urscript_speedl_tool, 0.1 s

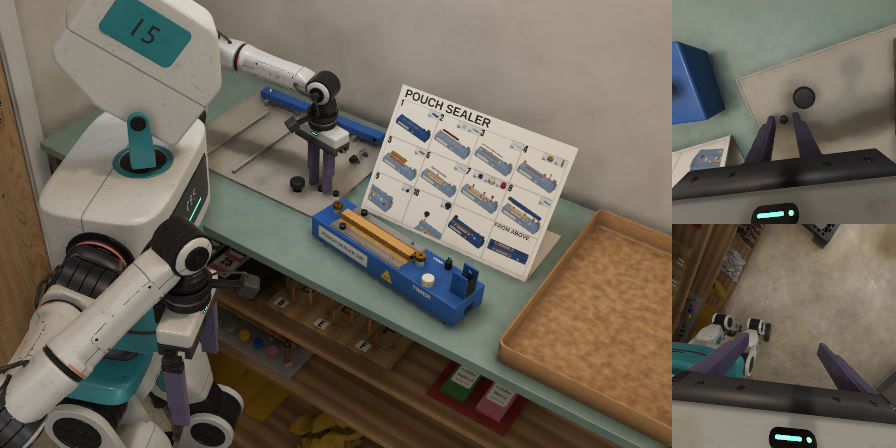R -173 985 839, 0 100 0, -18 0 -98, 128. L 3 1224 1651, 0 100 0, -72 0 70, 32. Base. Camera 1250, 2 63 77, 100 -3 0

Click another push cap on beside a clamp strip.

speedl(in_tool([0.000, 0.000, 0.000, 0.00, 0.00, 0.00]), a=5) # right
rq_move(0) # right
speedl(in_tool([-0.003, -0.002, 0.017, 0.00, 0.00, 0.00]), a=5) # left
rq_move(191) # left
set_base([0.000, 0.000, 0.00])
